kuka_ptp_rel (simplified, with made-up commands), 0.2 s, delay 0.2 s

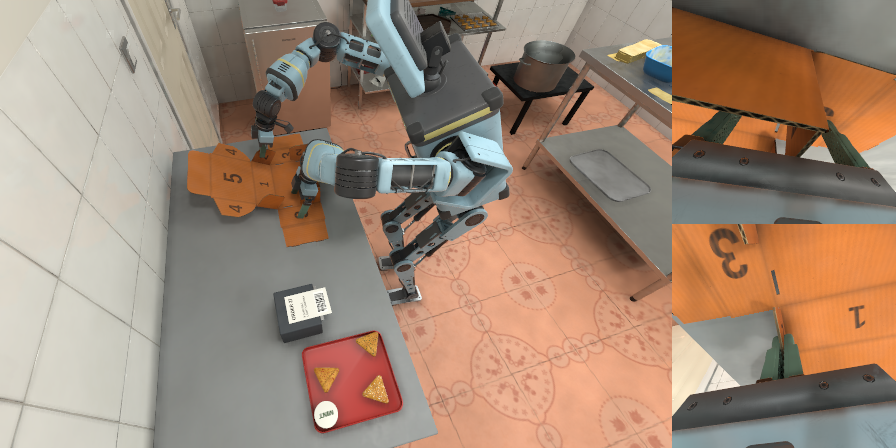R joints 136 18 -124 76 105 -60 45, 640 -130 70, 25 2 -97, -13 99 -2, 4. L joints 138 17 -127 108 77 -59 102, 523 87 17, 38 5 -92, -14 99 0, 106. Torso joints 414. Base. Camera 476 850 911, -7 -59 -81, -99 12 -1

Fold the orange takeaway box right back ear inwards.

R: PTP_REL {A1 0.38, A2 2.92, A3 -0.75, A4 7.84, A5 -7.19, A6 2.71, A7 7.48}
R: GRIP(3.8)
L: PTP_REL {A1 -0.13, A2 0.00, A3 -0.06, A4 -0.13, A5 -0.02, A6 0.10, A7 -0.08}
